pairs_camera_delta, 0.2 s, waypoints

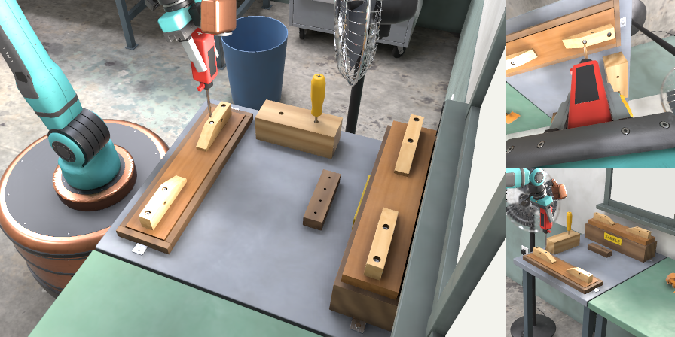R -96 -226 983, 36 74 57, 42 -67 61, 42. Camera 800, -3 -68 -73

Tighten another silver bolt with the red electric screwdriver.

position x=+1 y=+8 z=+9 rotation rx=+0.0 ry=+0.0 rz=+0.0 grip=-10
